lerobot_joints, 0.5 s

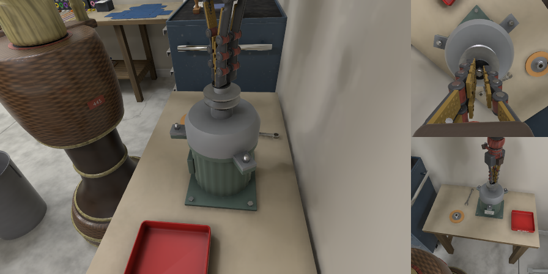R joints -1 24 26 75 0 54 107, 688 9 1015, 0 0 -100, -96 28 0, 11. Torso joints 254. Camera 881 -316 1191, -45 60 -66, 83 55 -6
{"j1.pos": -0.8, "j2.pos": 23.9, "j3.pos": 26.5, "j4.pos": 74.9, "j5.pos": -0.1, "j6.pos": 54.3, "j7.pos": 107.0, "grip.pos": 9, "t1.pos": 254.3}

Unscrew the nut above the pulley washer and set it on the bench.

{"j1.pos": -0.8, "j2.pos": 23.9, "j3.pos": 26.4, "j4.pos": 74.8, "j5.pos": 0.0, "j6.pos": 54.5, "j7.pos": 38.9, "grip.pos": 7, "t1.pos": 254.3}
